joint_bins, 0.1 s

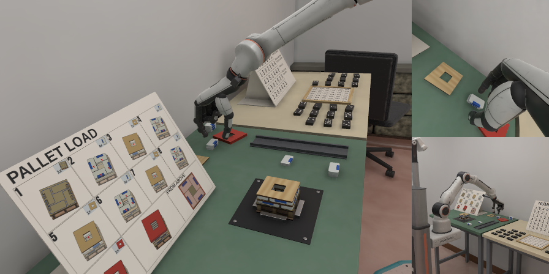R joints 0 39 81 -7 26 -7, 821 24 60, -1 0 -100, 100 1 -1, 31, tips 21 30 177, 22 102 178, 9 62 105, -14 57 94, -30 55 85. Torso joints 479. Base. Camera 419 871 483, 41 -81 -42, -90 -42 -9

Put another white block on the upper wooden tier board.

129 131 125 131 129 124 53 128 128 128 128 129 128 128 128 128 127 128 128 128 128 128 128 128 128 128
